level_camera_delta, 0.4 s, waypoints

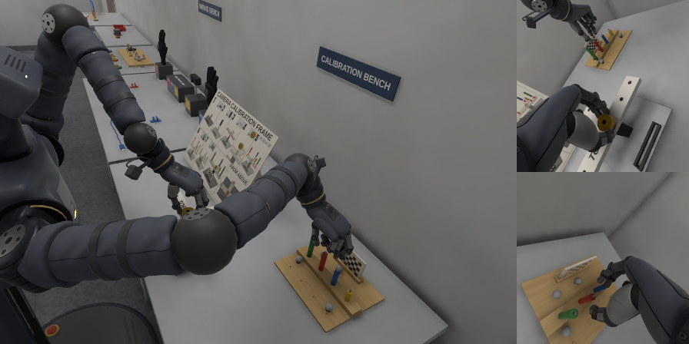R 215 576 552, 0 100 1, 86 0 -51, 40, tips 15 20 124, 24 75 126, 6 75 126, -10 40 66, -22 39 60. L -141 562 638, 0 100 0, -100 0 7, 25, tips 14 -27 124, 24 -66 125, 6 -66 125, -10 -40 64, -21 -39 58. Base. Camera 683, 4 55 83, 100 -8 0

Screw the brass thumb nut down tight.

R501501501500500500499t500500500i500500500m500500500r500500500l500500500 L501500501500578500484t502485496i499508498m499508497r500500497l500499496
